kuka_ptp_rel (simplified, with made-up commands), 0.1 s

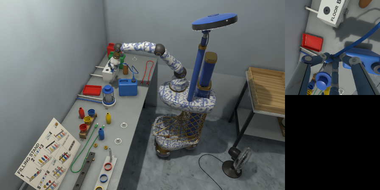R joints -32 35 -32 68 12 68 -167, 642 108 245, 25 -8 -97, -96 14 -26, 9, tips 0 -16 146, 7 8 143, -2 10 141. Torso joints 483. Base. Camera 96 1620 1415, 13 -72 -68, -98 -21 3

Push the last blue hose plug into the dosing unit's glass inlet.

PTP_REL {A1 -1.35, A2 -1.81, A3 -0.67, A4 2.19, A5 -5.07, A6 -1.51, A7 -1.45}
GRIP(42.7)
